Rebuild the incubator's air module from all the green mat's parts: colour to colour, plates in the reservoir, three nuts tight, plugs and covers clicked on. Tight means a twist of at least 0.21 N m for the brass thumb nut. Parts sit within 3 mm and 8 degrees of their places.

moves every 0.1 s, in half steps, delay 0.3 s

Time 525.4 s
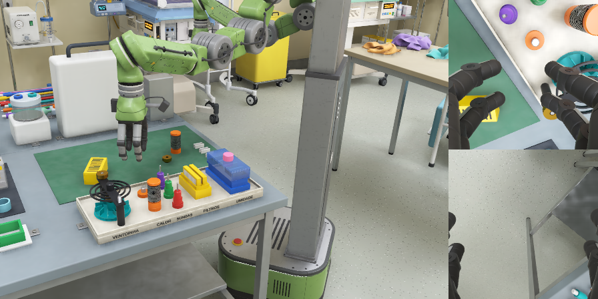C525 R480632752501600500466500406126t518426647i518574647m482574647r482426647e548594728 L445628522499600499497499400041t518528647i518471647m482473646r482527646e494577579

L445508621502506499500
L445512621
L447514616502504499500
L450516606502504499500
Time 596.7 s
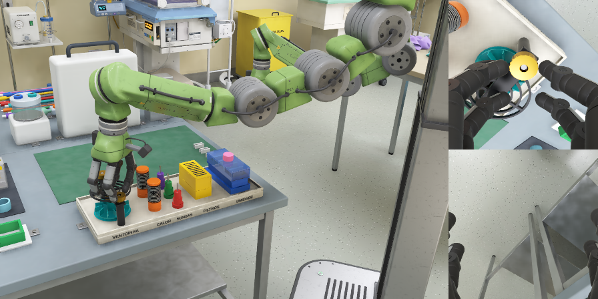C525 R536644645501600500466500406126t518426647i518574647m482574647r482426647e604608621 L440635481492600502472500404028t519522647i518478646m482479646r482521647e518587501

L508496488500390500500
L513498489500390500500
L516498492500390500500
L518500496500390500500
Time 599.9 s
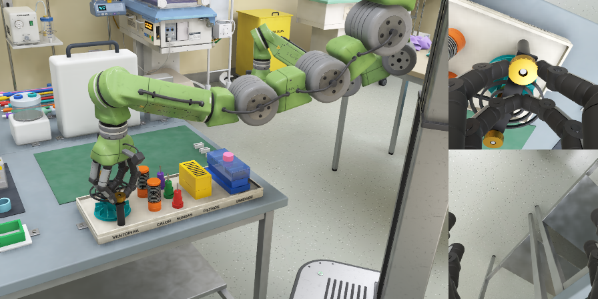C525 R536644644501600500466500406126t518426647i518574647m482574647r482426647e604608621 L441637483494600506427500432019t519517647i518482646m482494642r482504642e518586501

L518498504500610500500i499520492m500507497r500494497
L517498500500610500500t499485494i499519492m500506497
L518498497500610500500t499486495i499519493r500495498
L517498494500610500500r500494498
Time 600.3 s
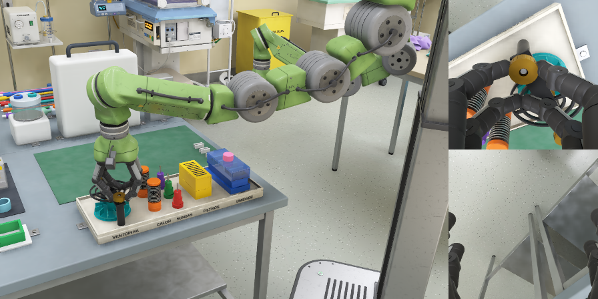C525 R536644645501600500466500406126t518426647i518574647m482574647r482426647e604608621 L444637484501600508400500508020t519518647i518481646m482493643r482505642e518583501

L514498491499610498500r500494497
L513498489499612498500
L510498488500610500500t500487495i499518493m500505498r500495498
L506498487500602500500m500504498r500496498
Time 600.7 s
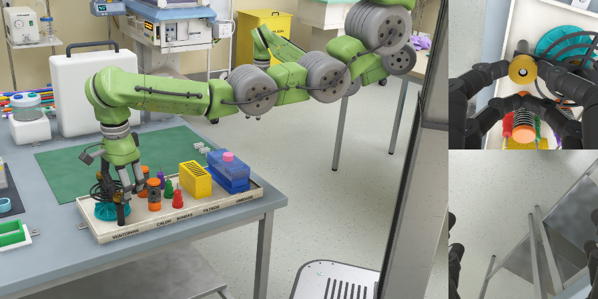C525 R536644645501600500466500406126t518426647i518574647m482574647r482426647e604608621 L447637483507600505439500579020t519517647i518481646m482493643r482505642e518580501

L505498492500564500500t500488496i499517494r500497499
Lt500489496i499516494m500503499
L504498500500504500500i499516494
Li499516494m500503499r500498499
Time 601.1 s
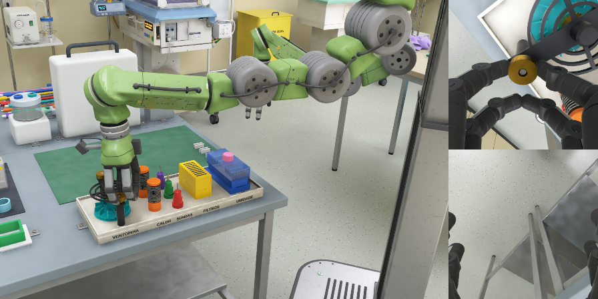C525 R536644645501600500466500406126t518426647i518574647m482574647r482426647e604608621 L448637480509600499512500599020t519517647i518481647m482493643r482505642e517575502

Li499515494m500502499
Lt500492497i499511496r500499499
L504498500498496501500t500497499i500504499m500501500r500499500
L507496502498488501500t500501500i500499500m500499500r500501500
L506492504500468500500t500501500
L505490507500446500500t500502500i500498500m500498500r500502500
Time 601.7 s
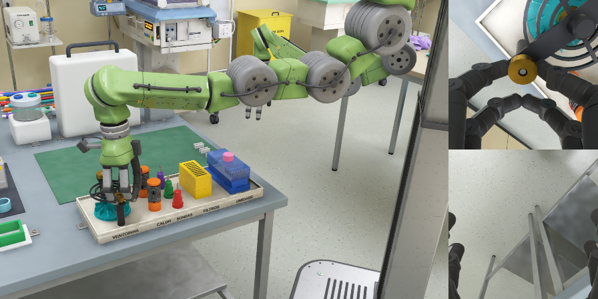C525 R536644645501600500466500406126t518426647i518574647m482574647r482426647e604608621 L448637480509600499516500599021t519517647i518481646m482492643r482506643e517575502

L502488510499420503500t500502500i500498500m500497500r500503500
L499488515501400502500t500503499i500496500m500496500r500504500
L495492515500392500500t500502499i500499500
L492494514500390500500i500501500
